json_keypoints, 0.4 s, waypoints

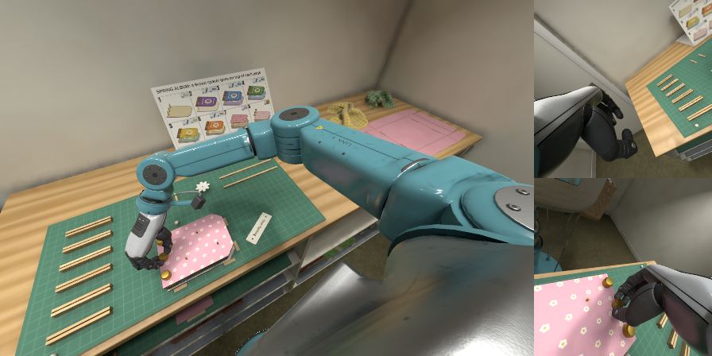R 433 48 56, 1 -1 -100, -37 93 -1, 11, tips 14 34 124, 24 61 125, 6 60 124. L 362 417 355, 0 0 -100, -100 0 0, 13, tips 17 -27 107, 17 -67 108, 6 -44 74. Base. Head -37 47. Camera 140 -48 519, 54 -41 -73, -60 -80 0
{"right": {"points": [432.5, 49.5, 175.5, 439.2, 34.0, 55.7, 427.6, 63.0, 55.4], "thumb": [13.8, 34.0, 123.6], "index": [23.6, 60.7, 124.9], "middle": [6.3, 59.8, 124.4]}, "left": {"points": [362.0, 417.1, 475.1, 345.2, 416.8, 355.2, 378.5, 416.8, 355.1], "thumb": [17.1, -26.9, 106.9], "index": [17.3, -66.8, 108.0], "middle": [6.3, -43.5, 74.0]}, "base": [0.0, 0.0, 0.000], "head": [-0.644, 0.821]}

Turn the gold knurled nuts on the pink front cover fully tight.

{"right": {"points": [431.6, 48.3, 173.4, 429.4, 38.1, 53.4, 433.7, 57.6, 53.3], "thumb": [17.8, 55.0, 115.6], "index": [21.8, 50.9, 121.6], "middle": [6.0, 50.3, 120.6]}, "left": {"points": [362.1, 417.1, 475.2, 345.4, 416.8, 355.2, 378.5, 416.9, 355.2], "thumb": [17.0, -27.0, 106.9], "index": [18.2, -66.5, 108.0], "middle": [6.3, -43.6, 74.2]}}
